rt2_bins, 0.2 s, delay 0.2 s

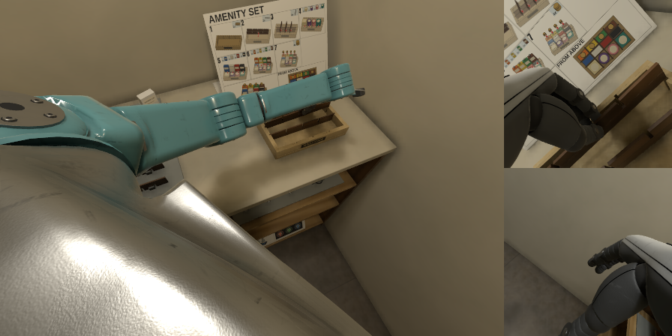R 138 -321 682, 0 0 -100, 88 -48 0, 96, tips 15 -12 123, 21 106 124, 4 106 125. L 617 263 916, 5 5 -100, -51 -86 -7, 0, tips 16 -39 124, 23 -54 125, 7 -52 125. Base. Head 40 58. Camera 98 44 1419, 40 34 -85, 65 -76 0

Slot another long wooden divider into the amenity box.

0 128 128 128 128 128 128 0 128 128 128 128 128 128 128 128 128 129 129 126 129 129 128 255 128 128 128 128 128 128 128 128 128 128 128 128 128 128
